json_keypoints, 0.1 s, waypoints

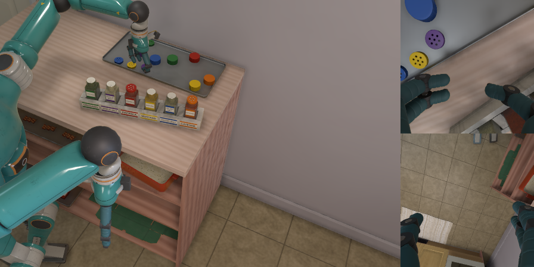R 509 -252 1151, 0 0 -100, 0 100 0, 126, tips 0 -75 146, 12 74 147, -12 74 147. L 456 468 965, 0 -1 -100, 59 -80 1, 45, tips 0 32 130, 12 -30 131, -12 -30 131. Base. Camera 666 -685 1947, 3 65 -76, 100 5 8
{"right": {"points": [509.4, -252.1, 1270.5, 509.4, -325.0, 1150.4, 509.5, -178.9, 1150.6], "thumb": [0.0, -74.9, 145.6], "index": [11.5, 73.6, 146.7], "middle": [-11.5, 73.6, 146.7]}, "left": {"points": [456.3, 469.5, 1084.8, 475.3, 442.2, 965.0, 436.7, 494.5, 964.6], "thumb": [0.0, 31.8, 129.6], "index": [11.5, -30.2, 130.6], "middle": [-11.5, -30.5, 130.8]}, "base": [0.0, 0.0, 0.000]}

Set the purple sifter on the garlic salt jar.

{"right": {"points": [509.6, -252.1, 1270.1, 509.5, -325.1, 1150.0, 509.6, -179.0, 1150.1]}, "left": {"points": [460.6, 516.1, 1065.1, 480.8, 489.9, 945.3, 441.3, 541.6, 945.0], "thumb": [0.0, 31.0, 129.3], "index": [11.5, -30.3, 130.7]}, "base": [-0.1, -0.1, -0.001]}
